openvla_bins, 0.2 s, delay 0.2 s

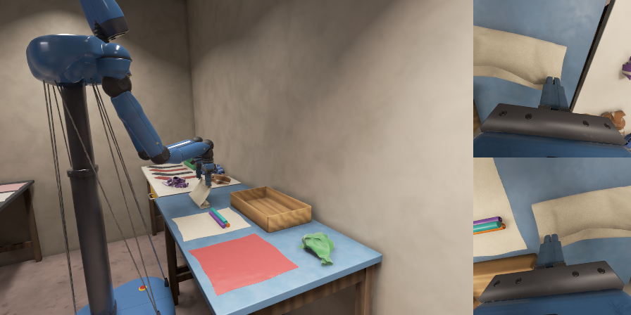R -168 152 1562, 1 99 15, -41 -14 90, 2. L -250 123 1745, 1 99 15, -41 -14 90, 2. Base. Camera 541, -4 -98 -17

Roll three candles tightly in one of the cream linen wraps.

137 140 134 128 128 130 8 137 141 134 127 128 129 8 128 128 128
